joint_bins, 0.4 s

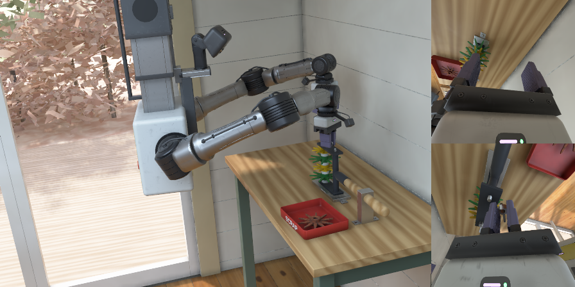R joints 117 21 -113 83 -63 82 -77, 575 -96 213, 0 0 -100, -75 -66 0, 16. L joints 104 22 -85 65 98 -104 -23, 632 144 268, 0 -1 -100, 92 38 0, 80. Torso joints 528. Base. Camera 113 -1828 868, 4 94 -33, 99 -7 -10

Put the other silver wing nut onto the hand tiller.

120 119 129 105 127 132 115 0 128 128 128 128 128 128 128 218 128 128 128 128
